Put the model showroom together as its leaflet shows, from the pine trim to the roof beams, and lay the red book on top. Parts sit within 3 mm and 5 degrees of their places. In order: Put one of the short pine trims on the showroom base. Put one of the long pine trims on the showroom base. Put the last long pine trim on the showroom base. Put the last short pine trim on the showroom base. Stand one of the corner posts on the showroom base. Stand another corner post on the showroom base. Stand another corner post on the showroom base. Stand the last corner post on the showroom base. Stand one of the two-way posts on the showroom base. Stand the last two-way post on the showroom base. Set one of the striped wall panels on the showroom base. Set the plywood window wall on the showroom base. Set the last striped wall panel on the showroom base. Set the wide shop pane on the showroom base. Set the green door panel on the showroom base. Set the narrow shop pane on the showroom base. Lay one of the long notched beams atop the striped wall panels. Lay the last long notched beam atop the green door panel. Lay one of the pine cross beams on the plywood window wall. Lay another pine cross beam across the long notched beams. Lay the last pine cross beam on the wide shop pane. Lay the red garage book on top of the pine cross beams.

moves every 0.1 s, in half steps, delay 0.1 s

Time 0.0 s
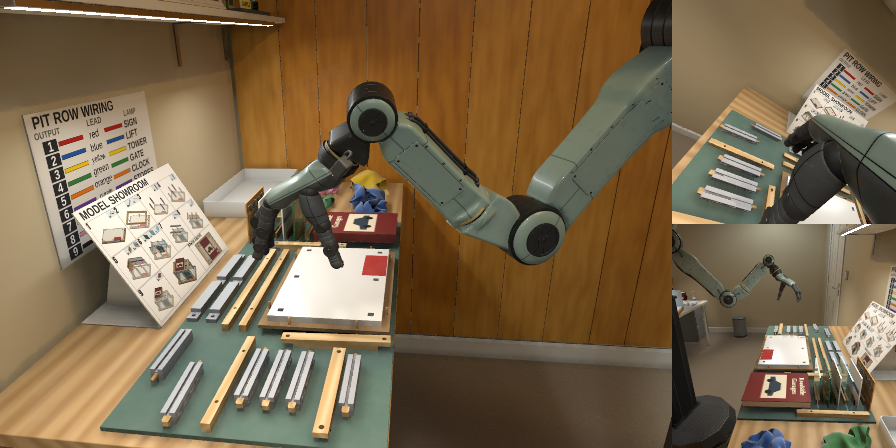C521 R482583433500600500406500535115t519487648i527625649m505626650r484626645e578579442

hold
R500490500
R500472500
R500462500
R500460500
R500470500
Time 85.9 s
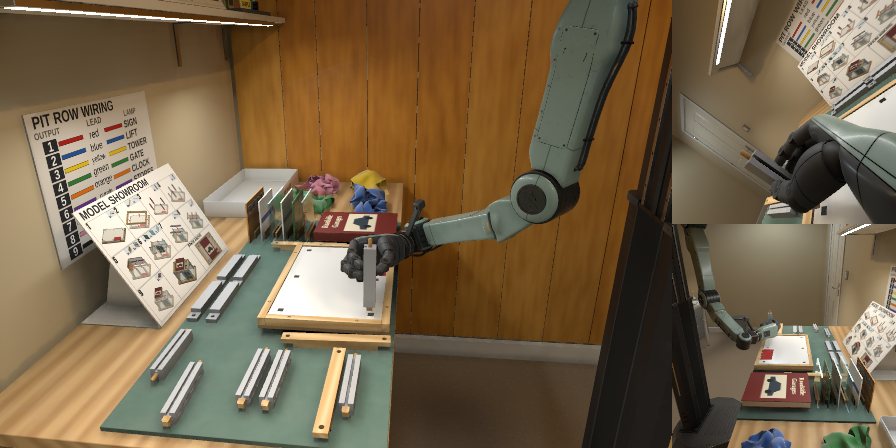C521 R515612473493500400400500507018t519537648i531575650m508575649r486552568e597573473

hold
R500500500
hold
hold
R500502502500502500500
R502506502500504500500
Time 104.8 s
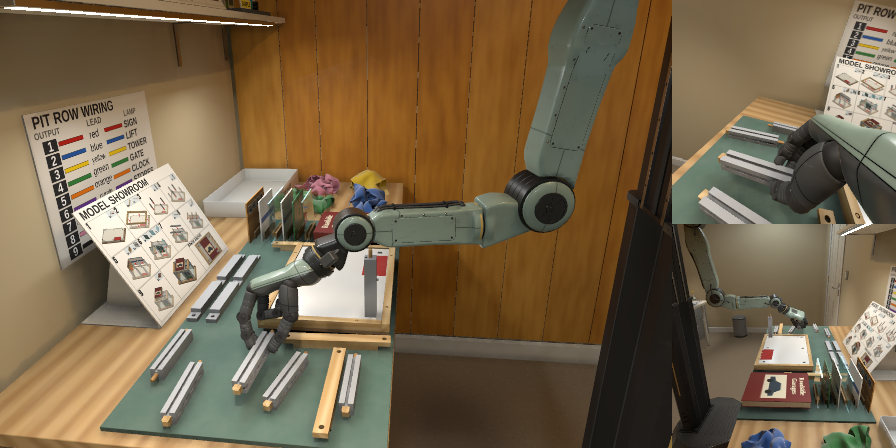C521 R464629438480590462404490527019t520536648i531575649m508574649r487550570e590573462

Rr500501497
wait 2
R500486512504500499500r500501499
R502470528510498498500
R507452547519498495500
R510440563525498494500t502519494i498490497
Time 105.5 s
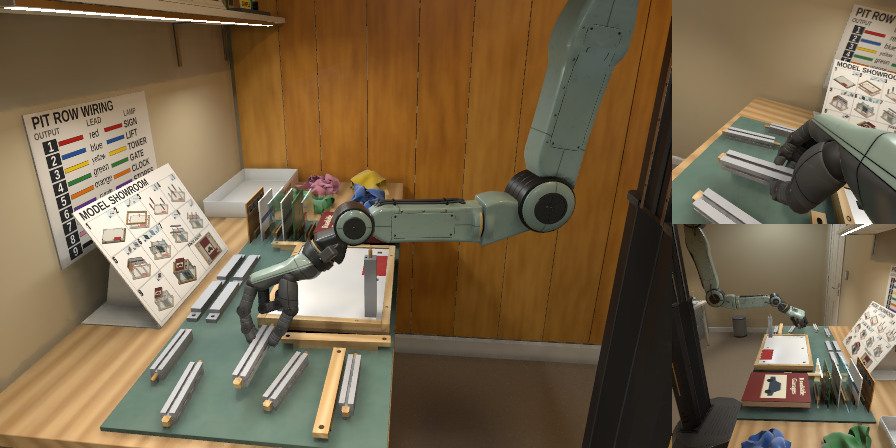C521 R464625443481593467404489526019t520536648i531574649m508574649r487551567e591573463

R509434573529498494500t502522493i498489496m500490496
R510436577531498493500t503524492i498488496m500489496
R508438580533498493500t503526491i498487495m499489495
R508444582533498493500i498487496
R509452586535498491500
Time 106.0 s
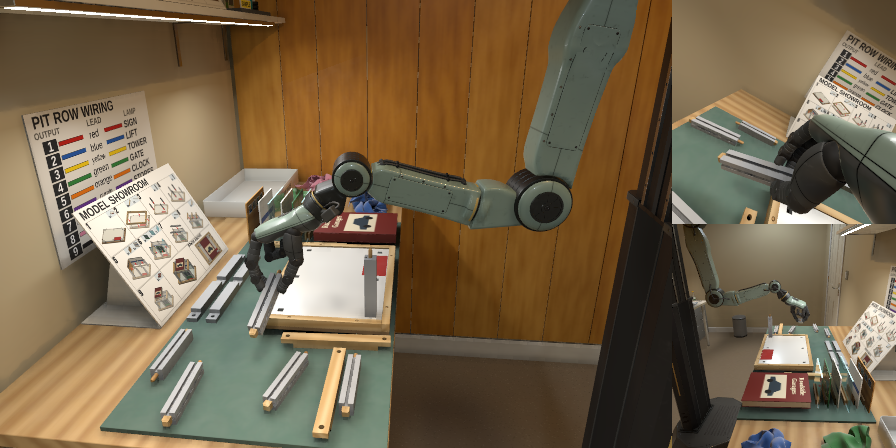C521 R467607465486599495403487521018t520537648i530574649m508574649r487551567e589572464

R511462587537498490500
R512476589537498492500
R512488591537498492500
R512496591537498492500
R510500592537498492500
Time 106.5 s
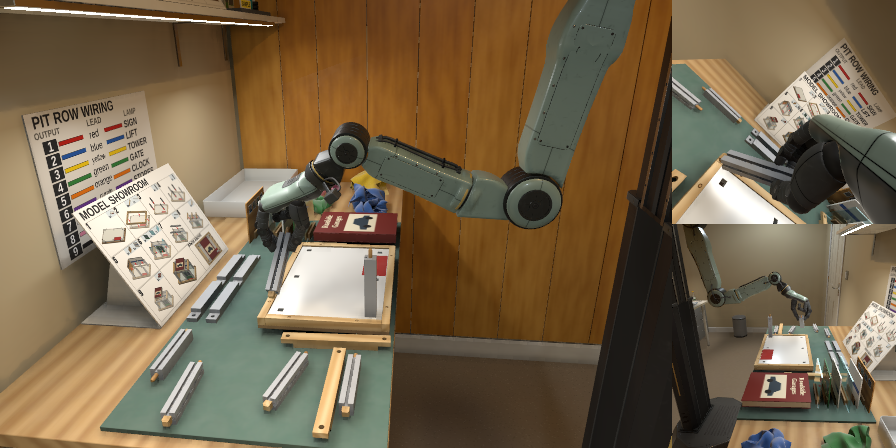C521 R470600491493596527402488514018t520537648i530574650m508573649r487551567e587572466

R510504592537498492500
R512504591539498492500
R514504591539498492500
R514504591537498492500
R512504591537498492500
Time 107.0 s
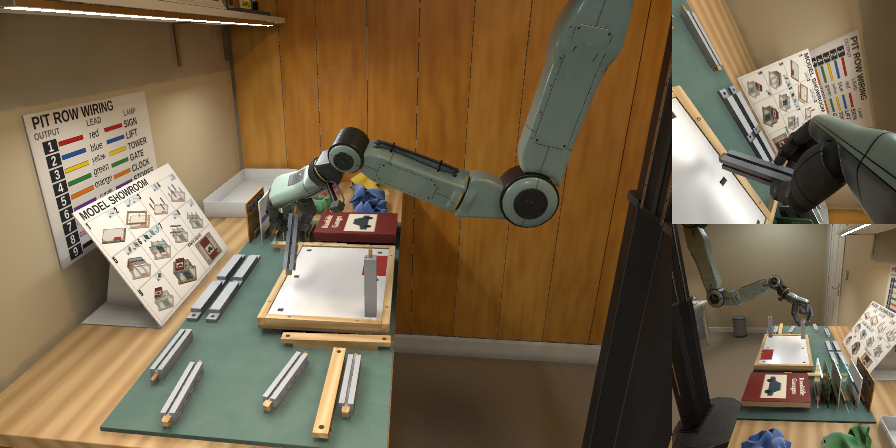C521 R473600518498581559401492509018t520537648i530574650m508573649r487551567e587572467

R512506593537498492500
R512508593537498492500
R511512587537496492500
R509514573532496495500
R509516557526498496500
